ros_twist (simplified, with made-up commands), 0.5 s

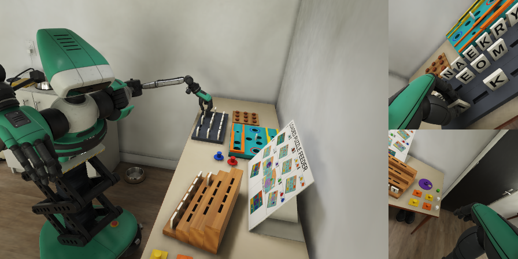R 437 -348 366, 0 0 -100, 100 0 0, 96, tips 15 -12 123, 21 106 124, 4 106 125, -13 107 122, -28 104 102. L 296 754 57, 3 12 -99, -94 -34 -7, 3, tips 15 -37 125, 25 -55 126, 7 -56 125, -10 -40 61, -21 -40 56. Base. Camera 972 -601 755, -42 77 -48, 86 51 7

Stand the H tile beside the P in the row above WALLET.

right_twist: {linear: {x: 0.000, y: 0.000, z: 0.000}, angular: {x: 0.00, y: 0.00, z: 0.00}}
right_gripper: {position: 0.096}
right_thumb: {thumb_x: 0.000, thumb_y: 0.000, thumb_z: 0.000}
right_index: {index_x: 0.000, index_y: 0.000, index_z: 0.000}
right_middle: {middle_x: 0.000, middle_y: 0.000, middle_z: 0.000}
right_ring: {ring_x: 0.000, ring_y: 0.000, ring_z: 0.000}
right_little: {little_x: 0.000, little_y: 0.000, little_z: 0.000}
left_twist: {linear: {x: 0.011, y: -0.022, z: 0.120}, angular: {x: 0.00, y: 0.00, z: 0.00}}
left_gripper: {position: 0.000}
left_thumb: {thumb_x: 0.000, thumb_y: 0.000, thumb_z: 0.000}
left_index: {index_x: 0.000, index_y: 0.000, index_z: 0.000}
left_middle: {middle_x: 0.000, middle_y: 0.000, middle_z: 0.000}
left_ring: {ring_x: 0.000, ring_y: -0.002, ring_z: -0.007}
left_little: {little_x: -0.001, little_y: 0.001, little_z: -0.004}
cmd_vel: {linear: {x: 0.000, y: 0.000}, angular: {z: 0.000}}
